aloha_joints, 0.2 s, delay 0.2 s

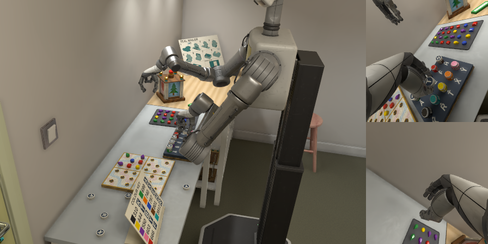R joints 24 37 -24 114 23 -86 40, 638 -281 252, 0 0 -100, 100 0 0, 39, tips 14 23 134, 25 78 135, 7 78 136, -11 44 71. L joints 33 13 -85 112 -2 -83 69, 397 -126 114, 0 0 -100, -86 50 -1, 23, tips 15 -30 134, 26 -69 136, 7 -68 135, -11 -46 60. Torso joints 877. Base. Camera 159 1407 990, 14 -87 -47, -98 -19 4
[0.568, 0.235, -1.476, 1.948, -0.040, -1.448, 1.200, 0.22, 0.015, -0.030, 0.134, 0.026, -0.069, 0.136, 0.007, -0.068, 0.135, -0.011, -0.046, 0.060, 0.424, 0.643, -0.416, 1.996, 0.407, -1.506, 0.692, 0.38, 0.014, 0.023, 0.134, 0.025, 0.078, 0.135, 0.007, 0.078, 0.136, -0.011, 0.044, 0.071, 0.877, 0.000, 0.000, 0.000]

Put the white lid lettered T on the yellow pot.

[0.556, 0.227, -1.495, 1.947, -0.055, -1.455, 1.210, 0.08, 0.016, -0.048, 0.129, 0.024, -0.058, 0.133, 0.006, -0.062, 0.132, -0.011, -0.046, 0.060, 0.423, 0.642, -0.416, 1.996, 0.405, -1.505, 0.692, 0.38, 0.014, 0.023, 0.134, 0.025, 0.078, 0.135, 0.007, 0.079, 0.136, -0.011, 0.044, 0.071, 0.877, 0.000, 0.000, 0.000]
